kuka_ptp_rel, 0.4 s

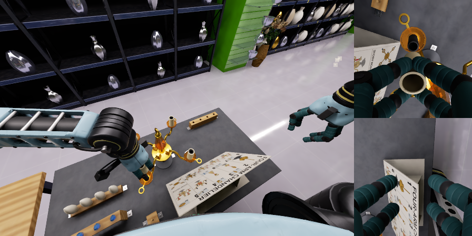R joints 78 117 -63 124 -76 100 -6, 275 -470 400, 0 0 -100, -96 -27 0, 33, tips 18 -25 131, 19 24 131, -19 24 131, -19 -24 131. L joints 99 40 -94 139 -86 85 135, 284 82 320, 2 -1 -100, 81 58 1, 0, tips 19 6 130, 19 -8 130, -19 -8 130, -19 8 130. Torso joints 819. Base. Head -10 50. Camera 128 -15 735, 63 -11 -77, -17 -98 0

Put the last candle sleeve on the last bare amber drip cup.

R: PTP_REL {A1 -0.04, A2 -0.05, A3 -0.07, A4 -0.15, A5 -0.05, A6 -0.05, A7 -0.10}
R: GRIP(33.2)
L: PTP_REL {A1 -2.87, A2 1.67, A3 -3.88, A4 1.76, A5 -5.99, A6 -1.78, A7 0.35}
